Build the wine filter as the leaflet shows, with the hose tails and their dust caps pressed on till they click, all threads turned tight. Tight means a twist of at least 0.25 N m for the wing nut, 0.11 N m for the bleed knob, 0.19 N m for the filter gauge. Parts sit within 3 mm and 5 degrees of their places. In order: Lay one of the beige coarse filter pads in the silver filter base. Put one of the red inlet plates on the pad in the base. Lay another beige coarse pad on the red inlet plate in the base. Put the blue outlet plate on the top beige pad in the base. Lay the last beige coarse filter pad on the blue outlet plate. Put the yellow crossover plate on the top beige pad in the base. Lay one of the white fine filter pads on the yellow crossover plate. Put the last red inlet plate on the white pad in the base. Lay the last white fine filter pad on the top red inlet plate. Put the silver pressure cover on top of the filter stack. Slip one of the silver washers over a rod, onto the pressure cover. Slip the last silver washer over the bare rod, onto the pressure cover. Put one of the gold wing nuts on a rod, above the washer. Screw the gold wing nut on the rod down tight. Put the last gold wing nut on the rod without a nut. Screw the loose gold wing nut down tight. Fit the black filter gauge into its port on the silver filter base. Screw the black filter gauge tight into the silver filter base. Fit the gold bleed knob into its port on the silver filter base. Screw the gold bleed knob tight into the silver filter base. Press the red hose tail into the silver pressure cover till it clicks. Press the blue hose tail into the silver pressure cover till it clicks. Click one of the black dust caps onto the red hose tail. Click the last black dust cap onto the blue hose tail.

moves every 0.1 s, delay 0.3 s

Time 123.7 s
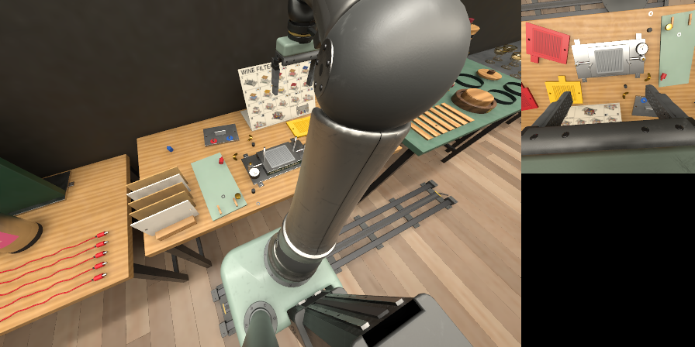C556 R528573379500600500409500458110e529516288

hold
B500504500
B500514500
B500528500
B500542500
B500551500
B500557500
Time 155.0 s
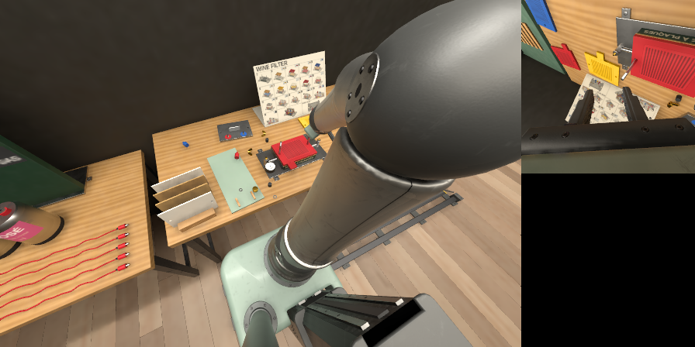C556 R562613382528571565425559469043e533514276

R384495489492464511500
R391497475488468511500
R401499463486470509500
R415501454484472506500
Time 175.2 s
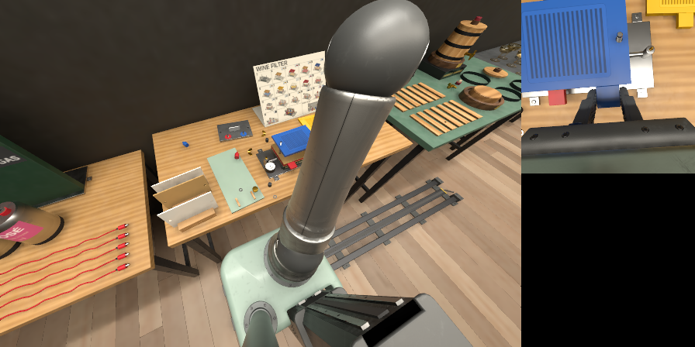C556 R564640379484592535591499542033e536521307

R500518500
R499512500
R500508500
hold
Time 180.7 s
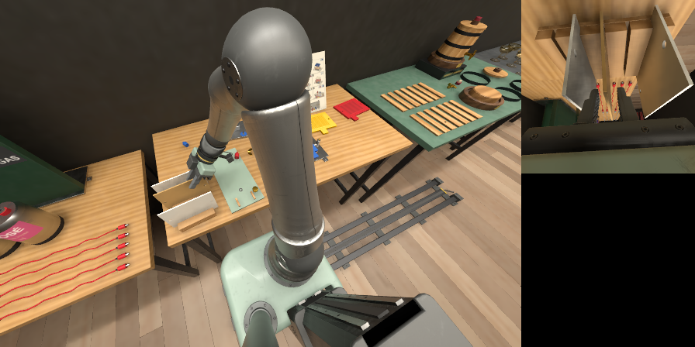C556 R439637331444577469548500412026e506522303

hold
hold
R500500500500500500494
hold
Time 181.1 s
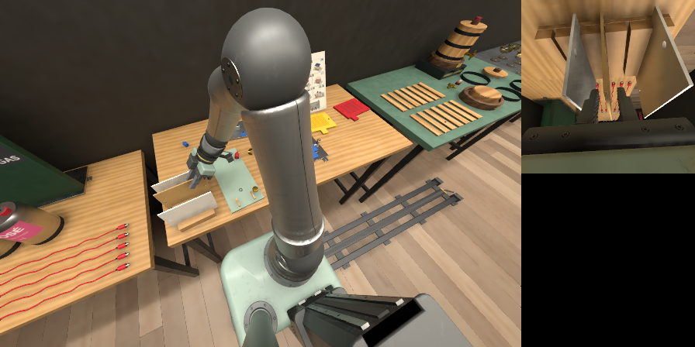C556 R439637331444577469549500413026e506522303

R500500500500500500495
hold
R500500500500500500497
hold
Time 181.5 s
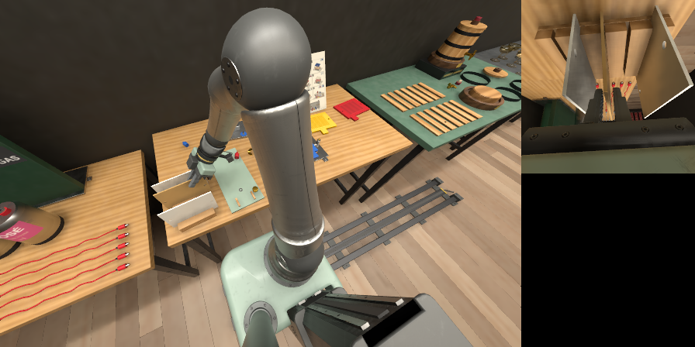C556 R439637331444577469549500413009e506522303

R500500500500500500497
hold
hold
R500500500500500500504
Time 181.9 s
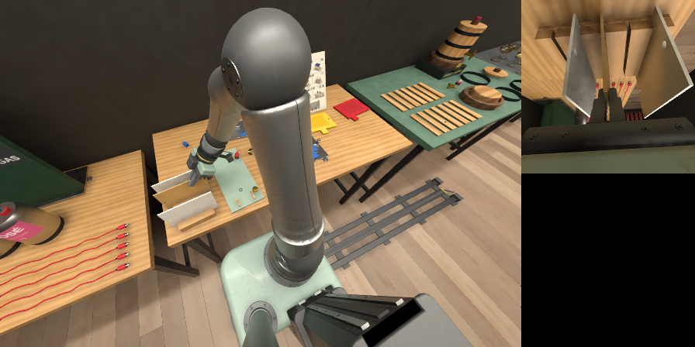C556 R439637331444577469549500413003e506522303

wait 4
R501478500
R505458502
R521459507
R536472515
R547484519499500501500
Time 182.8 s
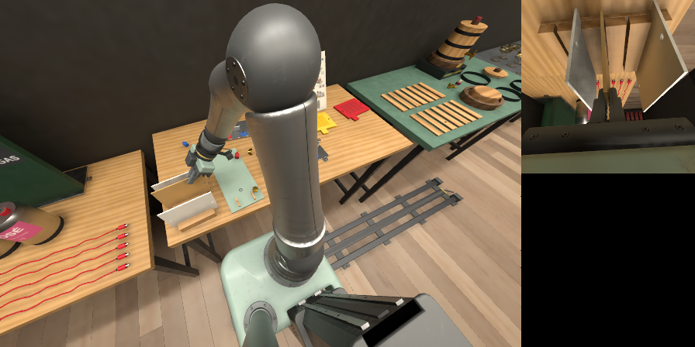C556 R439630331444577469549500413003e508521300

R552494520
R553500522502500503500
R553501523506499506500
R553500523511498510500
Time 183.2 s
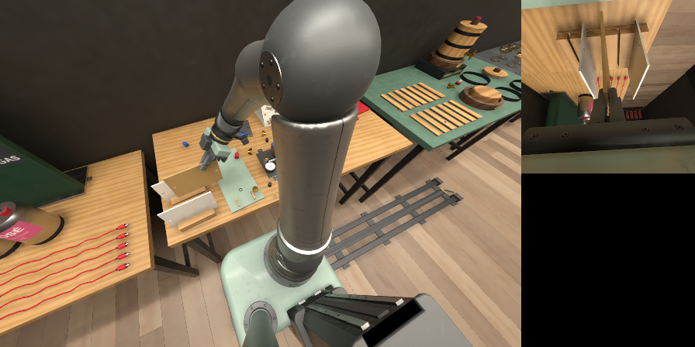C556 R456619338443576469548500413003e517517292

R552499523514498514500
R551498524517499516500
R551498525520499517500
R551498525522500517500
